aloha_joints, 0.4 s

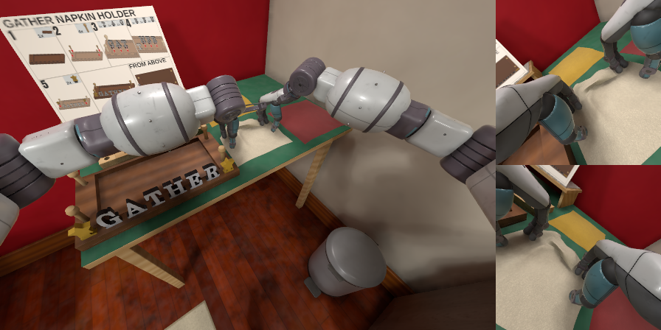R joints 99 53 -62 98 64 -62 18, 839 -243 21, 0 1 -100, 91 42 1, 37, tips 21 28 153, 30 87 155, 5 85 154. L joints 113 23 -83 102 42 -88 82, 785 -73 20, 0 -1 -100, -100 -8 0, 42, tips 21 -26 153, 30 -88 154, 5 -89 155. Torso joints 272. Base. Camera 255 -18 459, 65 -15 -74, -23 -97 0
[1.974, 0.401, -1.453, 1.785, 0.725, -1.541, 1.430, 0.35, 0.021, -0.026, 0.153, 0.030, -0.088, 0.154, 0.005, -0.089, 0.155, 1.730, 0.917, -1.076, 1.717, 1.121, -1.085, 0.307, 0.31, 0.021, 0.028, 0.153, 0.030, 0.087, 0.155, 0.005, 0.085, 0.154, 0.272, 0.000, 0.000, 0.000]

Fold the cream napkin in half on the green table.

[1.970, 0.400, -1.455, 1.780, 0.725, -1.538, 1.431, 0.33, 0.022, -0.028, 0.153, 0.030, -0.089, 0.155, 0.006, -0.089, 0.155, 1.731, 0.912, -1.080, 1.709, 1.122, -1.092, 0.303, 0.20, 0.021, 0.035, 0.154, 0.030, 0.081, 0.155, 0.005, 0.078, 0.155, 0.272, 0.000, 0.000, 0.000]
